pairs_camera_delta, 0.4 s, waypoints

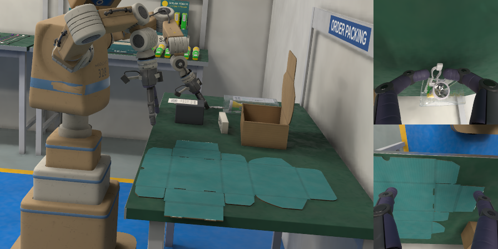R -99 -30 1770, 13 96 25, 3 -26 97, 126, tips 0 -74 146, 0 74 147. L 87 -70 2437, 51 79 33, -20 -27 94, 20, tips 0 19 130, 0 -17 131. Base. Camera 1347, 8 -96 -26

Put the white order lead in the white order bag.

R: position x=+0 y=+0 z=+0 | L: position x=+38 y=+9 z=+0 rotation rx=+0.0 ry=-0.2 rz=+0.8 grip=-15 thumb thumb_x=+0 thumb_y=-3 thumb_z=-1 index index_x=+0 index_y=+5 index_z=-3 | base forward=+0 left=+0 turn_left=+0.0
